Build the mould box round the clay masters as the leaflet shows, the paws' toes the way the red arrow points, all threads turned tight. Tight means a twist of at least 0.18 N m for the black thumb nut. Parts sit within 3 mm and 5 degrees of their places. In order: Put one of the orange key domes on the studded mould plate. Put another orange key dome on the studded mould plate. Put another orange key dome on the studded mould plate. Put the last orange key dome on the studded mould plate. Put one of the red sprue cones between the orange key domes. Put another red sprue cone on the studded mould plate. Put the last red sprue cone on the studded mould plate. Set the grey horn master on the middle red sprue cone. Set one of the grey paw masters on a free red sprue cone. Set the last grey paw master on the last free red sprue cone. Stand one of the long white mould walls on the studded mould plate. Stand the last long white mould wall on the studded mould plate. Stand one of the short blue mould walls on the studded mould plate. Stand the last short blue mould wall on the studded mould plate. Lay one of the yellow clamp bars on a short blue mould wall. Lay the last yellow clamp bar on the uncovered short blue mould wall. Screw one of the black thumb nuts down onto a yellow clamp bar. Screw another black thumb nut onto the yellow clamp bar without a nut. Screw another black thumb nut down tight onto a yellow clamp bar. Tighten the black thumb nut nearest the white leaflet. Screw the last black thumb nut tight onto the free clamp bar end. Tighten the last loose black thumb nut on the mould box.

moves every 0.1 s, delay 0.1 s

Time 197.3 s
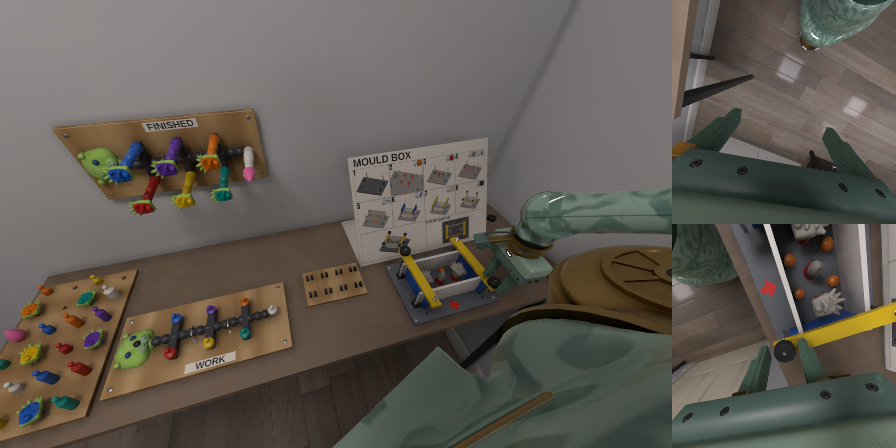C544 R591627329500600500474500597037e623529281 L382616204500600501547501412110e390510153 E464544

R500499500500440500500e501504497
R500500500500440499500
R500500500500441499500e501505498
R500500500500441500500
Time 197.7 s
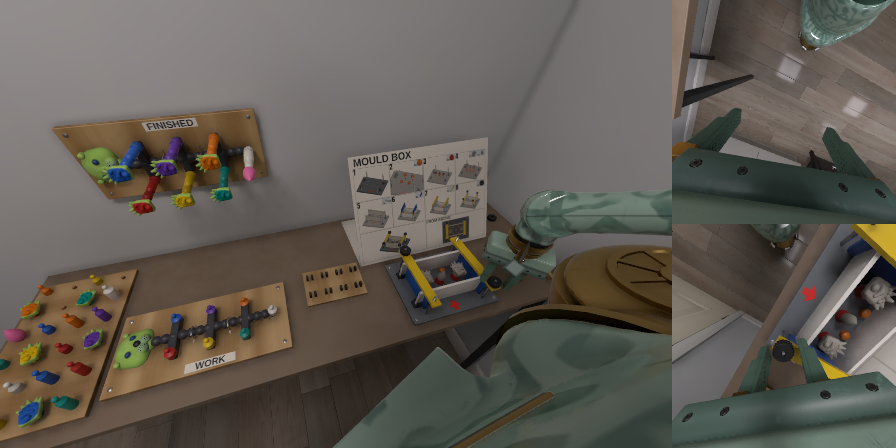C544 R591626330500600500408500540037e624530281 L382616203500600501547501412110e390509153 E464544

R500500499500440500500e501505497
R500499499500440500500
R500499500500441500500e501504497
R500500500500441500500
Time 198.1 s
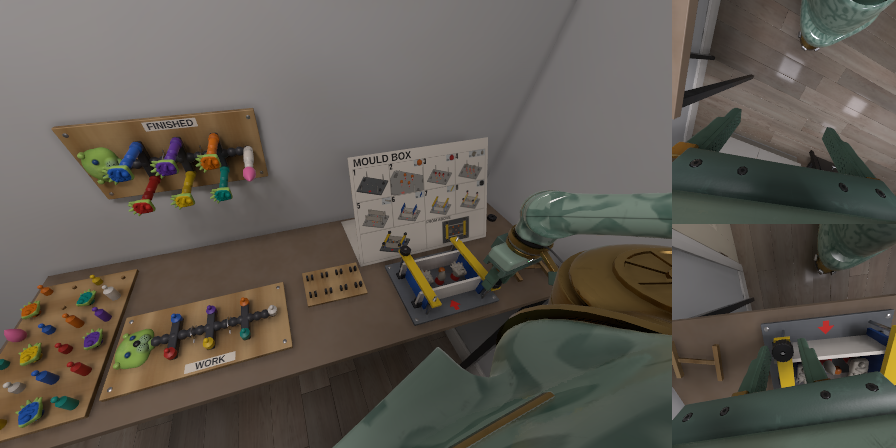C544 R591626329500600500412500453037e624531279 L382616203500600501547501412110e390509153 E464544

R500500500501440500500e501504497
R501500500501440500500e501505496
R501500500500441500500
R500500500500441500500e501504498
